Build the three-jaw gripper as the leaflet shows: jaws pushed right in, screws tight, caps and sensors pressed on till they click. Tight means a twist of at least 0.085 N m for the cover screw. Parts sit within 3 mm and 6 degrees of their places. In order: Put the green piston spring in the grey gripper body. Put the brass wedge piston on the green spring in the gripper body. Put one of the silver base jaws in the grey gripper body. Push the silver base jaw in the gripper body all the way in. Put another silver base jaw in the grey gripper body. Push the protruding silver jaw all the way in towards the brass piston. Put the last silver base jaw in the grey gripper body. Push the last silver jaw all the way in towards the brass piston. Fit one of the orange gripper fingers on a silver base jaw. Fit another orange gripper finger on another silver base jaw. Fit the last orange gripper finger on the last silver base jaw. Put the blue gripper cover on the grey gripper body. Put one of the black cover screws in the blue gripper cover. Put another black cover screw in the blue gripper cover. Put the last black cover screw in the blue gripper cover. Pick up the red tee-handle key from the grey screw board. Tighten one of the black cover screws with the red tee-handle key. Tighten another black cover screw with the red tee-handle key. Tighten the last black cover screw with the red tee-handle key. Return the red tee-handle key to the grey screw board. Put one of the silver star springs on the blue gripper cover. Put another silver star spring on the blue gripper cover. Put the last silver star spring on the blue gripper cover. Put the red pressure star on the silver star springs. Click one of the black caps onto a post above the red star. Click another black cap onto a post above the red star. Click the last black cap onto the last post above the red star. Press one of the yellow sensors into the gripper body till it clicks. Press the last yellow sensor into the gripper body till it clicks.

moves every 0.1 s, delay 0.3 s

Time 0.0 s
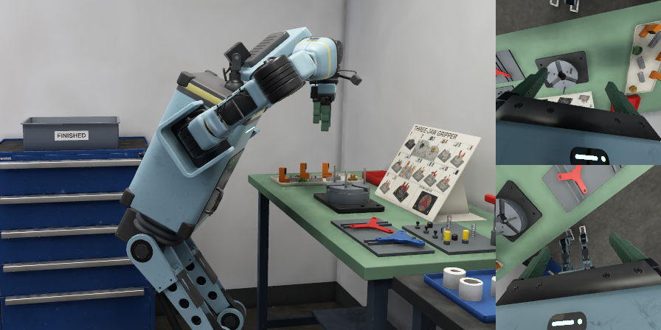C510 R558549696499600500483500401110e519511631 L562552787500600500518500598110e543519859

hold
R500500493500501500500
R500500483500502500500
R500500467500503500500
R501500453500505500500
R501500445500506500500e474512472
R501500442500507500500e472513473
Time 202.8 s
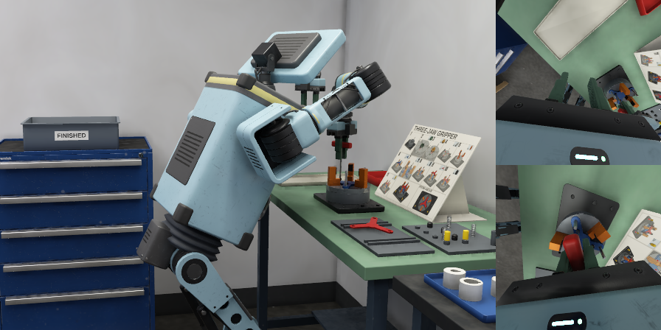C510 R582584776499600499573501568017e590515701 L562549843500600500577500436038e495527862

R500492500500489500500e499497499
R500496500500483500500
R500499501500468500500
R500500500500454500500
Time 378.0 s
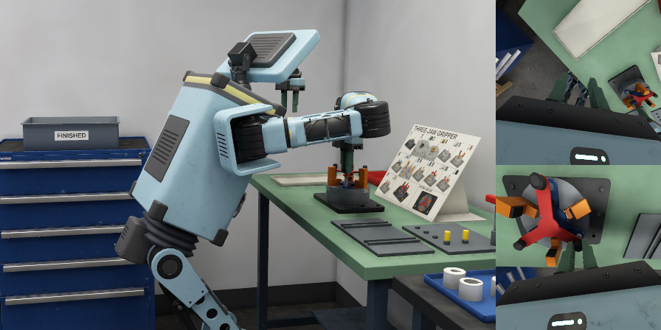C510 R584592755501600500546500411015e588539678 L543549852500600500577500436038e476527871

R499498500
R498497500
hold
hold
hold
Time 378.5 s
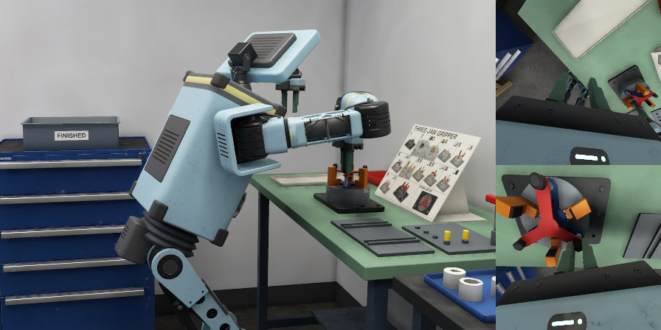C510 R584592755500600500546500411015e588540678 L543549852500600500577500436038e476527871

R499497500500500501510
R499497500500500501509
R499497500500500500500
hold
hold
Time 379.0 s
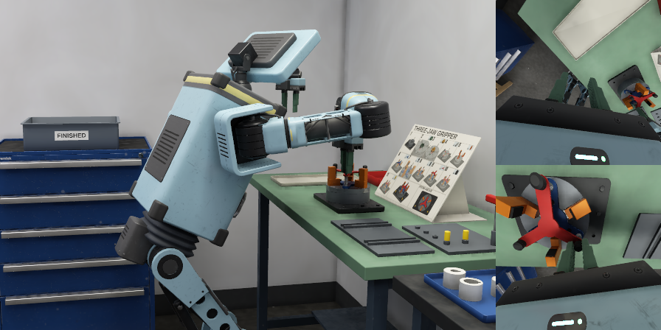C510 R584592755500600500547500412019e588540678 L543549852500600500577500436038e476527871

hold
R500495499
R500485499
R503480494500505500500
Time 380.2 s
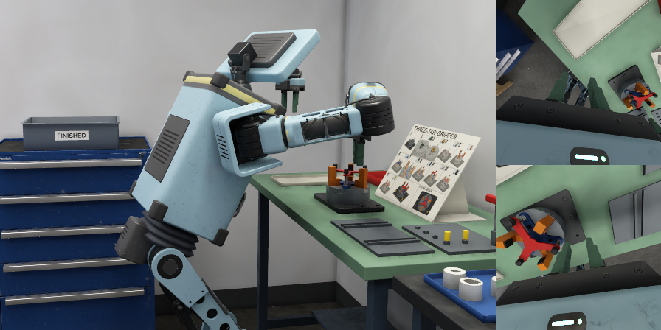C510 R594582734500600500495500400029e585536654 L543549852500600500577500436038e476526871

R528500441500542500500e481504460
R527501442500541500500
R527500441500542500500
R527500441499542500500
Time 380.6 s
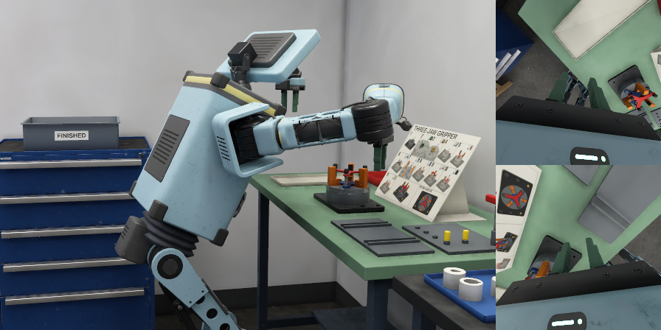C510 R604582711500600500442500418029e579537639 L543549852500600500577500436038e476527871

R527500442499542500500
R527500442500542500500
R527500442500542500500e485501484
R526501443499540500500
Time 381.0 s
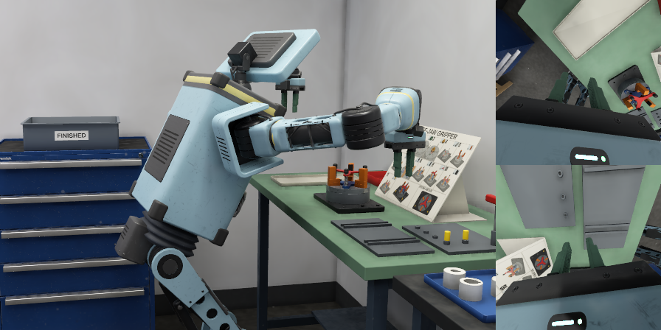C510 R617583683500600500403500476029e569541622 L543549852500600500577500436038e476527871

R525503446499538500500
R521513456500532499500
R516526468500523499500
R509537482499513500500
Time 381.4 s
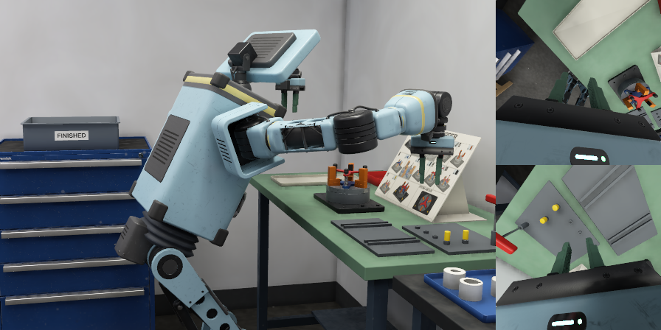C510 R627583661499600500405499531029e565542617 L543549852500600500577500436038e476527871

R504543492499506500500
R501539498
R500526501
R500514501500499499500
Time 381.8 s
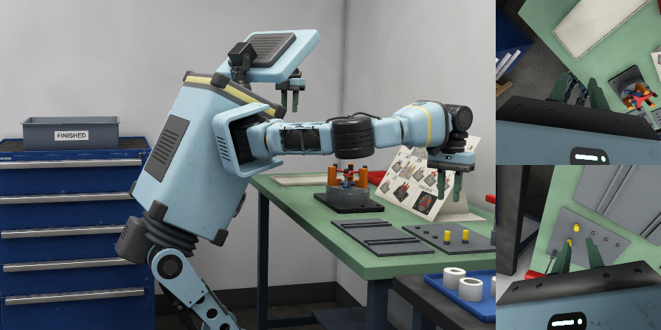C510 R634593646499600500422499563029e564546615 L543549852500600500577500436038e476527871

R500507501
R500503500
hold
hold
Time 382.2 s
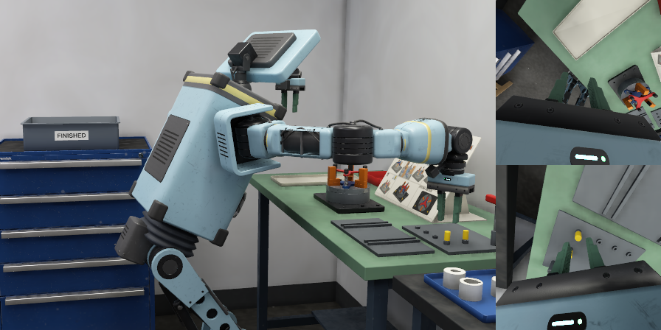C510 R634606646500600500423500564029e563549615 L543549852500600500577500436038e476527871

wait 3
R500511500
R500521500
R499523500
R500518500
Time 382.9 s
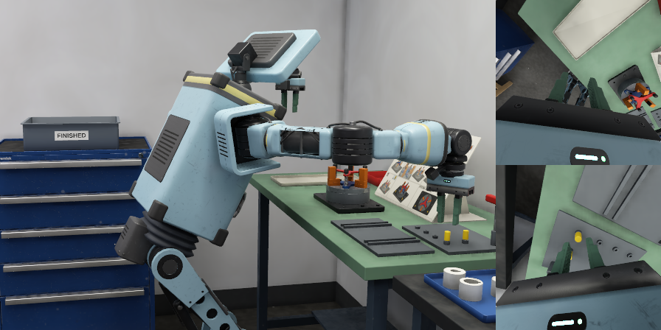C510 R634606646500600500423500563029e563550615 L543549852500600500577500436038e476527871

R500511500
hold
hold
R500500500500500500478
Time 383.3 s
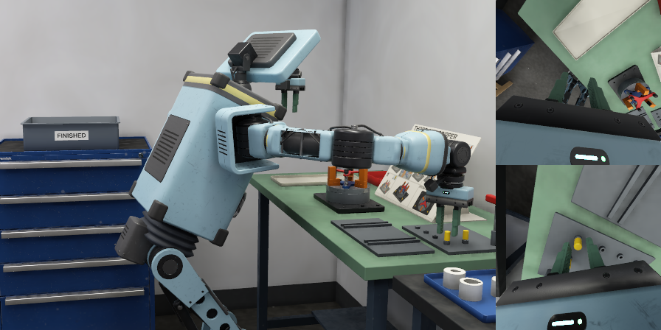C510 R634615646500600500423500563029e564552615 L543549852500600500577500436038e476527871

hold
hold
hold
hold
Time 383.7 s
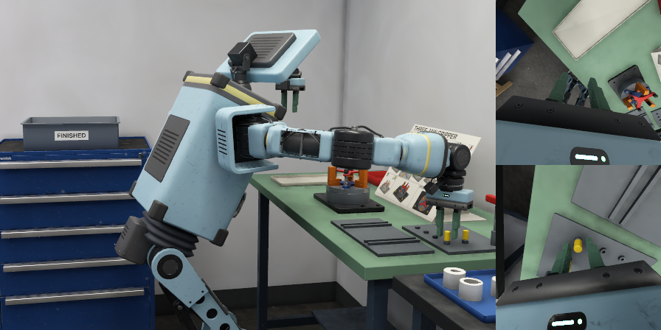C510 R634615646500600500423500563020e564552615 L543549852500600500577500436038e476527871

hold
R500487500e500493500
R499475502
R494471511500496500500
R487476522500492500500
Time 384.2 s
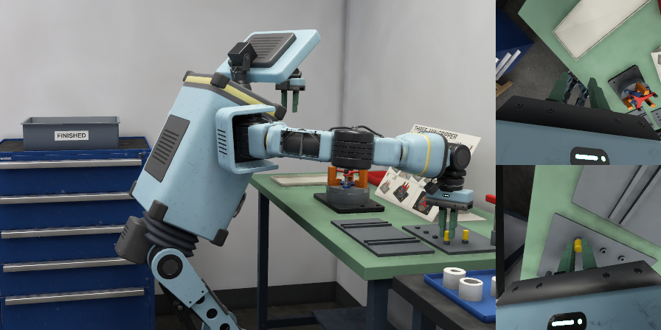C510 R634615646500600500423500563014e564552615 L543549852500600500577500436038e476527871

R479484538500487500500
R472494550500483501500
R469499556500481501500
R468500557500480501500e511495511
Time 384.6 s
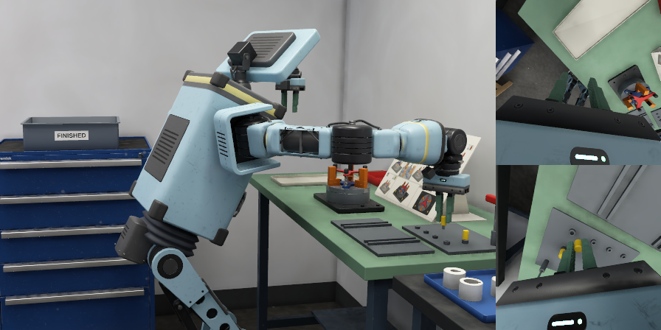C510 R630604653501600500418501557014e563548614 L543549852500600500577500436038e476527871

R468500557500480500500e513493514
R468500557500480500500e517494520
R468501558500480501500e520494525
R468500558501480501500
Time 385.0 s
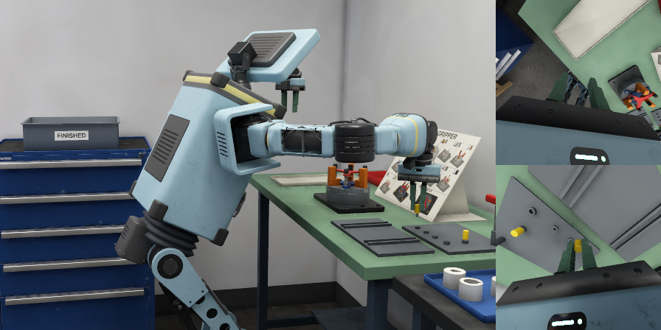C510 R617603676500600499405500531014e567547619 L543549852500600500577500436038e476527871

R468500557501481501500
R468500557500481500500
R468500557500480500500e522494544
R469500556501480500500e519493546
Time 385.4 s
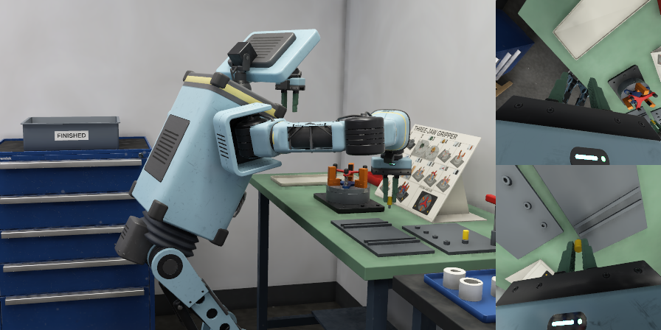C510 R603603701500600500400500501014e576544631 L543549852500600500577500436038e476527871

R470500554501481500500e516494548
R472501550500483500500 Le501502500
R477503540500486501500
R483505529500490501500
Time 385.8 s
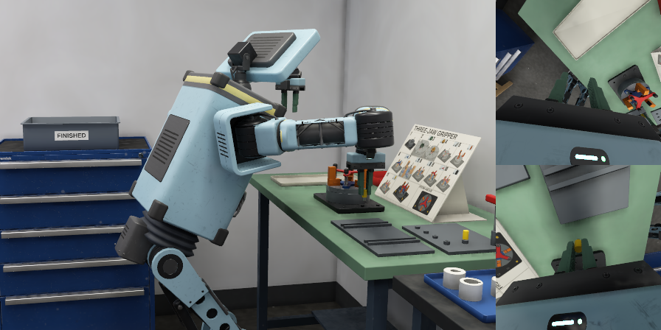C510 R591603723500600500403500476014e583542646 L543549852500600500577500436038e476526871

R491505517501494500500
R496509506e501502506
R500507501e500500501
R500504500
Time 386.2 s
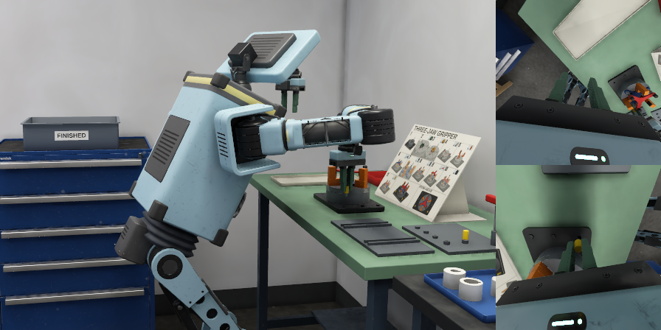C510 R581604741500600499410499456014e588543664 L543549852500600500577500436038e476527871

hold
hold
hold
hold
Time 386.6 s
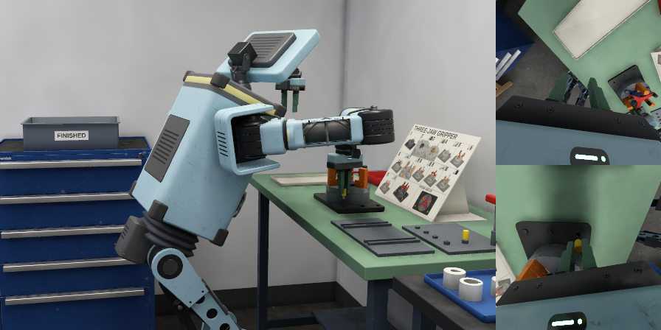C510 R580607742499600500411500454014e588543666 L543549852500600500577500436038e476527871

hold
R501507500
R501513500
R501515500
R501513500
R500511499
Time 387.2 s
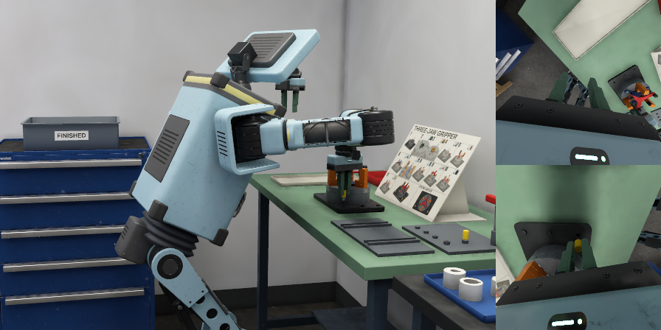C510 R580609742500600500411500454014e588544666 L543549852500600500577500436038e476527871

R500508499
R500504500
hold
hold
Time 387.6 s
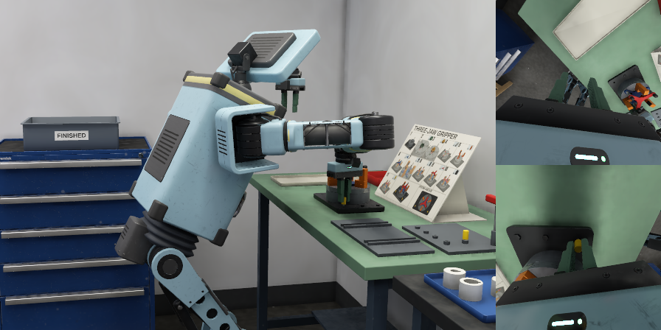C510 R580615742499600500411499454014e589548666 L543549852500600500577500436038e476527871

hold
R500504500
R500508500
R500510500
R500511500
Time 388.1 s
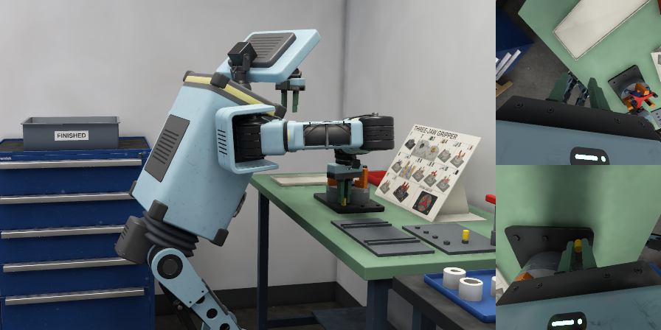C510 R580615742500600500411500454014e589548666 L543549852500600500577500436038e476527871

hold
R500510500
hold
hold
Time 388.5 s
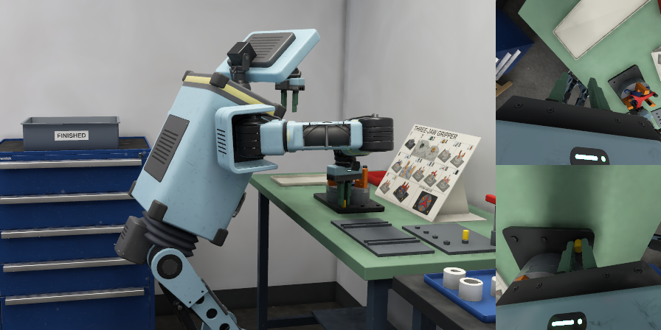C510 R580616742500600500411500454014e589549666 L543549852500600500577500436038e476527871

R500507500
R500503500
R500500500
R500498500
R500497500
hold
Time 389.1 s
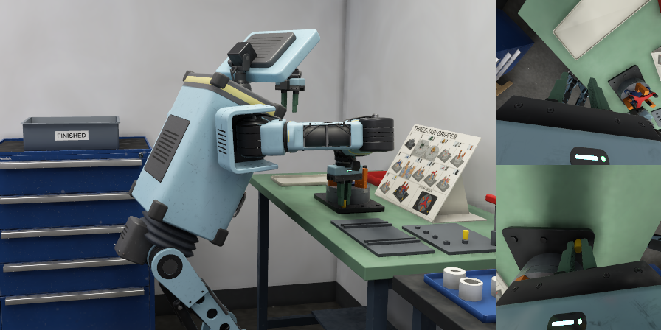C510 R580616742500600500411500454014e589549666 L543549852500600500577500436038e476527871

hold
R500497500500499500510
hold
R500499500499500500500
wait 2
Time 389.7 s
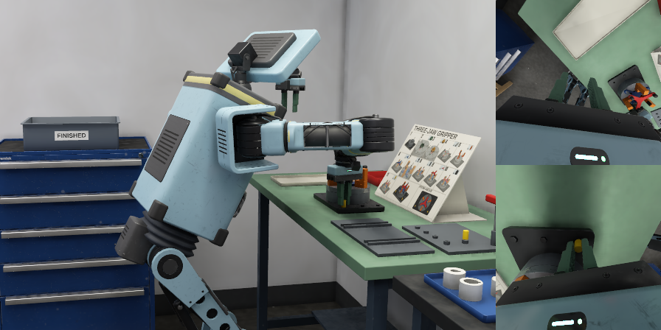C510 R580616742500600500412500453022e589549666 L543549852500600500577500436038e476527871

hold
R499493500
R499481500
R500465500e498479497
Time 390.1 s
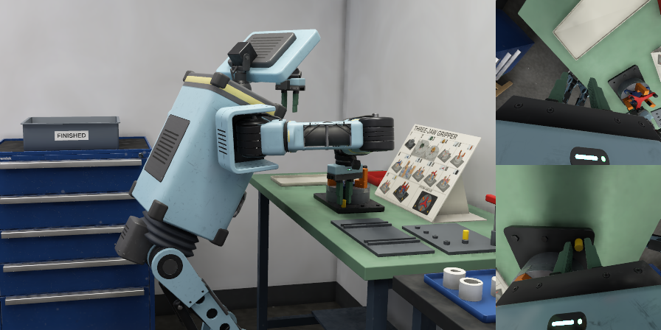C510 R580616742500600500412499453024e589549666 L543549852500600500577500436038e476527871

R500450499e496471498
R501443498500501500500
R504444494500504500500
R512457483500510500505
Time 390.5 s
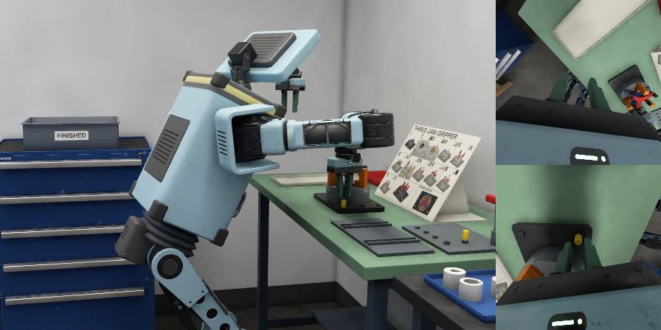C510 R580605742500600500412500453024e588541665 L543549852500600500577500436038e476527871

R523472469500517500500
R531487457500523501500
R535495451500527500500e487501455
R537499448500529500500e485502457
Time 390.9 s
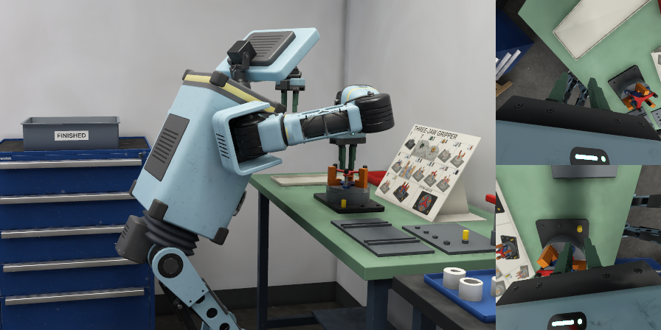C510 R582585739500600500409500460024e586533661 L543549852500600500577500436038e475526871

R537500448500530500500
R538500449500529500500
R537502448499529500500
R537501448499529500500
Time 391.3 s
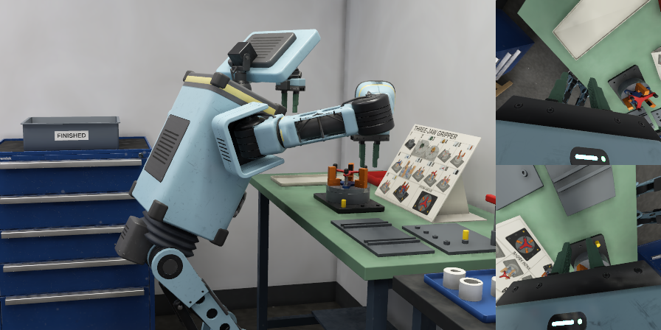C510 R599581716500600500400500503029e579534639 L543549852500600500577500436038e476527871

R537500448500529500500
R538500447500529500500e489501484
R538500448499529499500
R538499449499529499500
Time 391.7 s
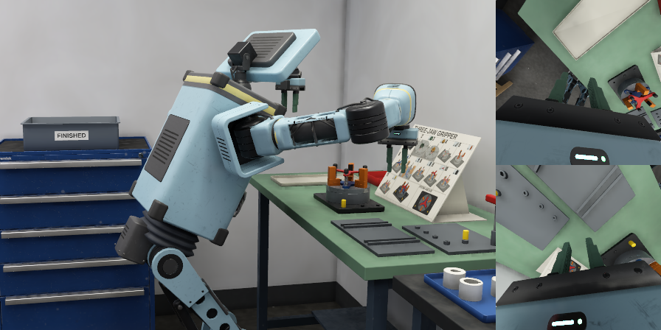C510 R615581693499600500411499546029e573538628 L543549852500600500577500436038e476527871

R537500449500529500500
R537502449500529500500
R536504451499527499500
R529514461499522499500
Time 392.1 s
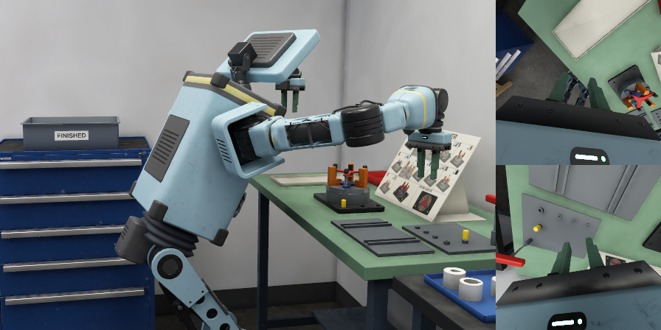C510 R630581673500600500435500576029e571539625 L543549852500600500577500436038e476527871

R521530473499516499500
R513541485499509499500
R506546494e502514499
R502539499e500511498
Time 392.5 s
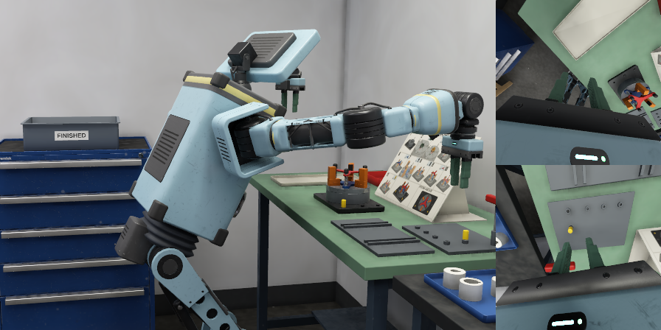C510 R644584653499600501470499595029e573540626 L543549852500600500577500436038e476527871

R500525501e501508499
R500514501e499503499
R500506501e501502500
R500503501e500500500
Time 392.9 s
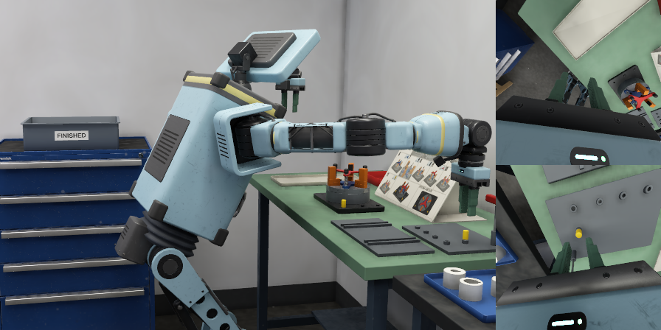C510 R648602649500600500478500597029e573546627 L543549852500600500577500436038e476527871

hold
hold
hold
hold
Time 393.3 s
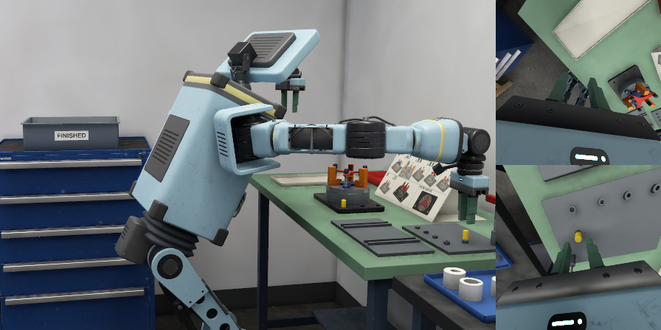C510 R647606649500600500477500597029e573547627 L543549852500600500577500436038e476527871

hold
R500511500
R500521500
R500523500
R500518500
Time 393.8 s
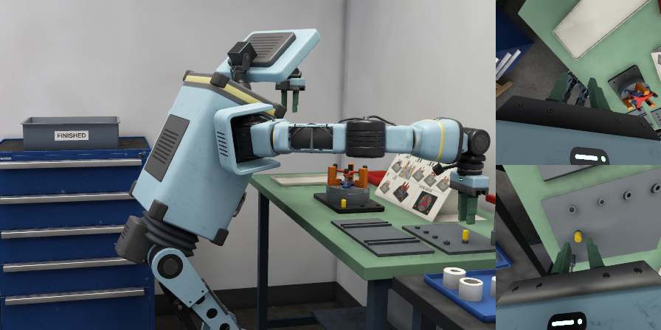C510 R648606649500600500477500597029e573547627 L543549852500600500577500436038e476527871

R500511500
hold
hold
R500499500500500500478
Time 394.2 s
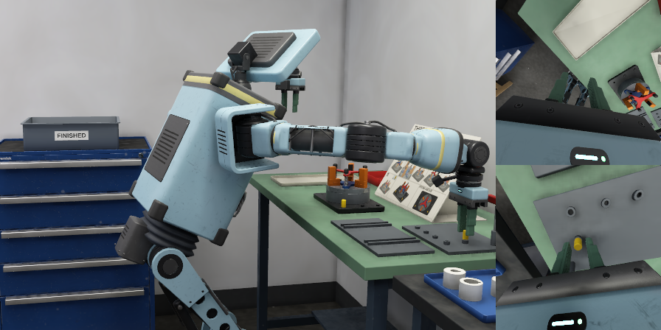C510 R647615649500600500477500597029e574550627 L543549852500600500577500436038e476527871

hold
hold
hold
hold
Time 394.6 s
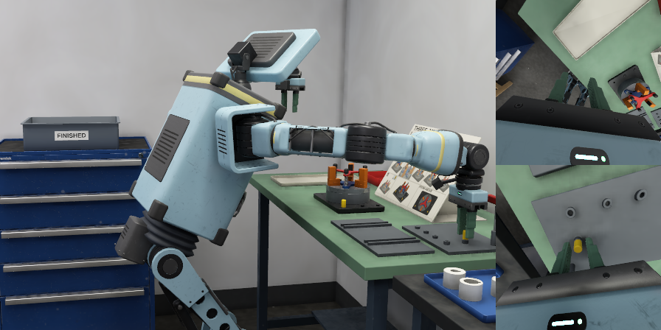C510 R647615649500600500477500597019e574551627 L543549852500600500577500436038e476527871

hold
R500488500
R499473500
R499456500
R499445500
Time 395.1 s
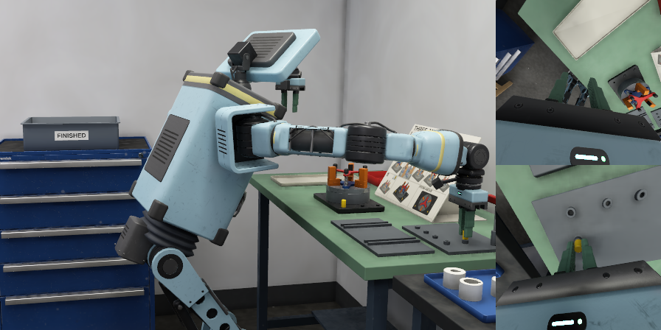C510 R647615649500600500477500597013e574550627 L543549852500600500577500436038e476527871

R499440502
R497442507500499501500
R490455519500495501500
R482470532500491500500
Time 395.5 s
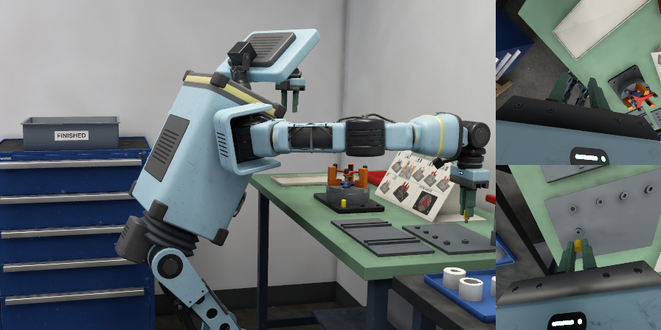C510 R647598649501600500477500597013e573545626 L543549852500600500577500436038e476527871

R475486544500488500500e497492498
R471495552500487501500e498495500
R469500556500486501500e502495505
R469500557500485501500
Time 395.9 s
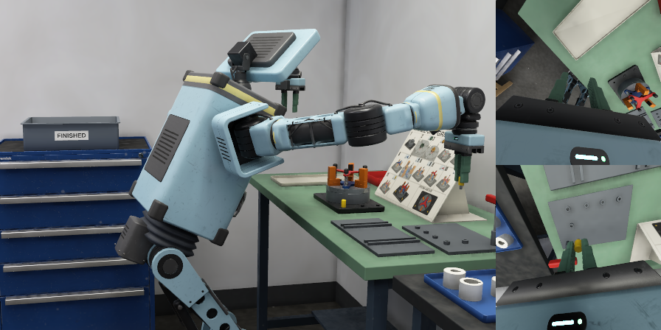C510 R643578657501600500470500595013e573538628 L543549852500600500577500436038e476527871

R469500557501485500500
R469501557501485500500
R469501557501485501500
R469500557500485501500
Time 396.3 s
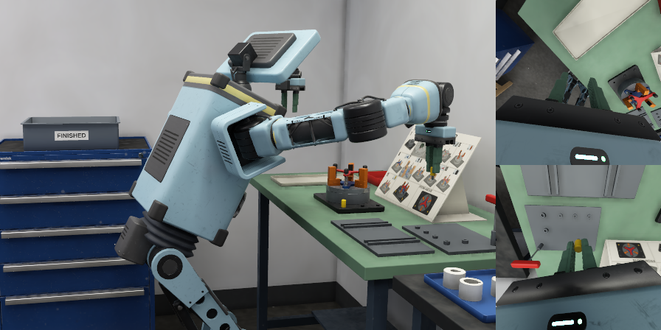C510 R630577680500600499451501587013e573536629 L543549852500600500577500436038e476527871

R469501556500485500500e513491531
R469501556500485500500e512491533
R470500556501486500500e512493537
R469500556501486501500e511494540
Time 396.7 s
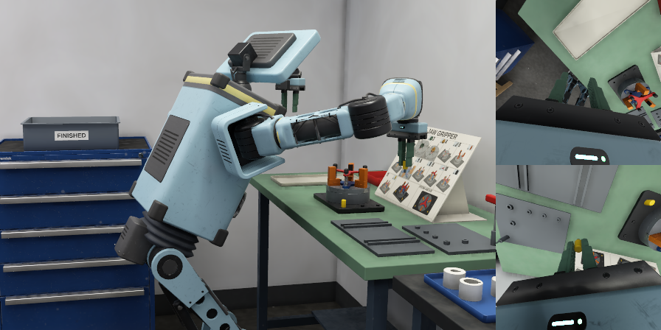C510 R615577707500600499431501572013e580533642 L543549852500600500577500436038e476527871

R469500556500485501500e509493544
R470500556500485500500e507494548
R469500556501485500500e504495549
R469500556501485500500e501496552
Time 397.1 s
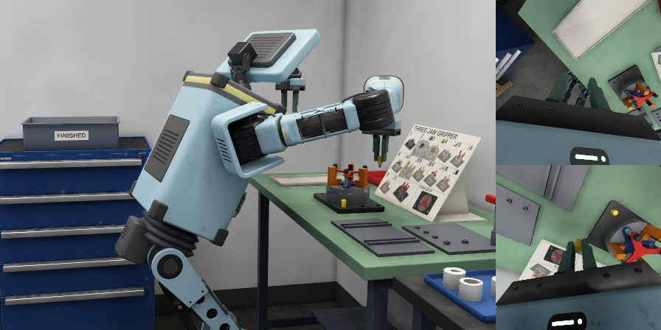C510 R601577732500600500417500555013e584530659 L543549852500600500577500436038e476527871

R470500556500486500500e497496553
R469500555500486500500
R469500555500485500500
R470501555501485500500
